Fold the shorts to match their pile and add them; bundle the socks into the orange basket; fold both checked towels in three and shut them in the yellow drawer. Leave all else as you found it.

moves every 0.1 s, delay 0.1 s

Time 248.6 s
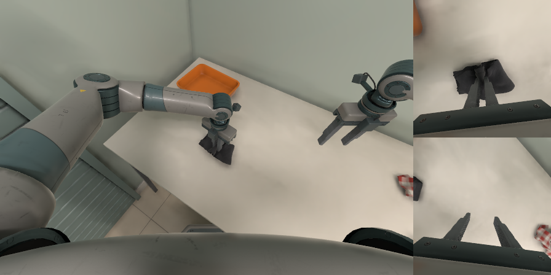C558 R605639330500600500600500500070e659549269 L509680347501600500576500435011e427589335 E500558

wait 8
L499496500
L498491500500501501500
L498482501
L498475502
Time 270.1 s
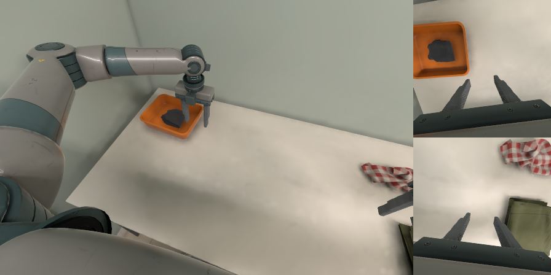C552 R633640286500600500594500466070e663550207 L487642377500600500594500467070e406565352 E520552

B484481500
B481477500
B477473500
B475469500
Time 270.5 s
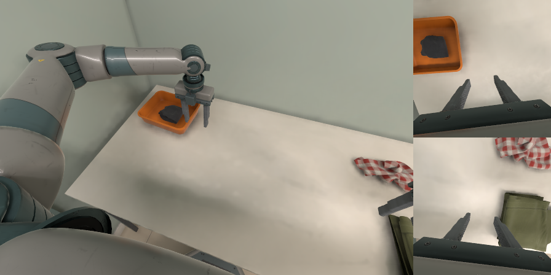C552 R633640286500600500594500465070e664550207 L487641377500600500594500467070e406565352 E520552

B472465499
B469462499
B465459500
B463456500
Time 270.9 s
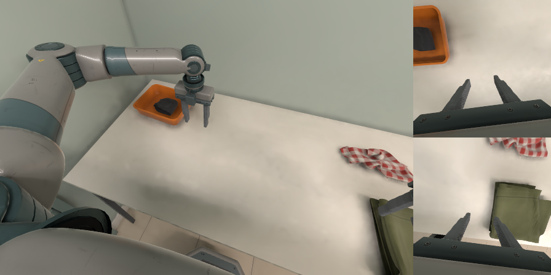C552 R633640286500600500594500465070e663550209 L487641377500600500594500467070e405565354 E520552

B461452500
B459450500
B457448500
B455446499
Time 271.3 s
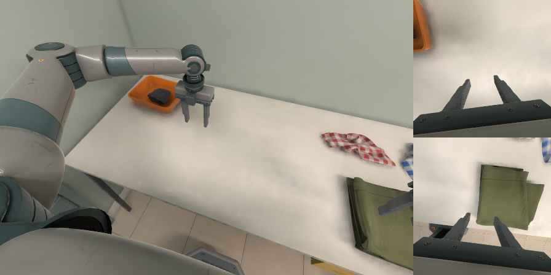C552 R633640286500600500594500465070e664550206 L487641377500600500594500467070e407565351 E520552

B454444500
B453443500
B452442500
B452442499
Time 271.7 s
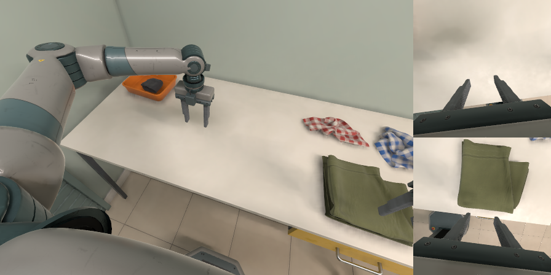C552 R633640286500600500594500465070e662551209 L487641377500600500594500467070e405565354 E520552

B451441500
B451441500
B451441500
B452442499
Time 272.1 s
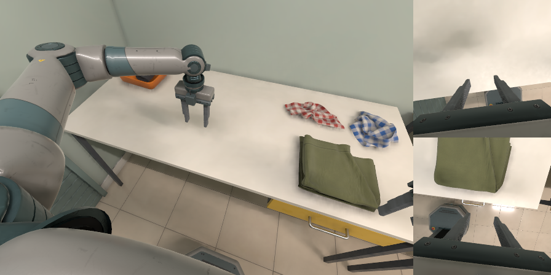C552 R633640286500600500594500465070e662550209 L487641377500600500594500467070e405565354 E520552

B453443500
B454444500
B455446500
B457447499
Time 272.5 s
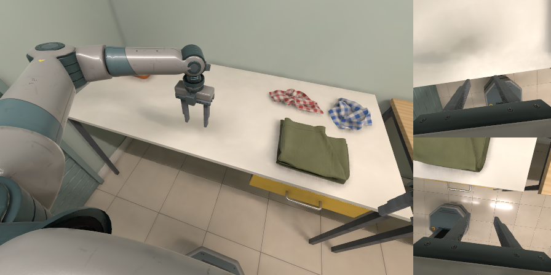C552 R633640286500600500594500465070e664551206 L487641378500600500594500467070e407565351 E520552

B459450500
B461452500
B462455500
L498500500 B465458500
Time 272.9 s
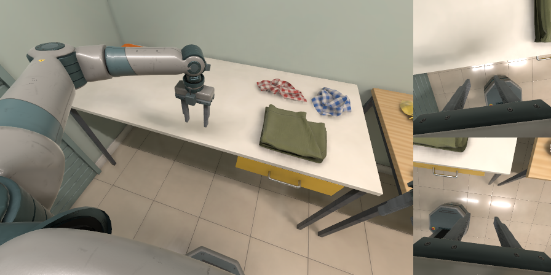C552 R633640286500600500594500465070e664551207 L487641378500600500594500467070e406565352 E520552

B468461500
B471464500
B473468500
B476472500
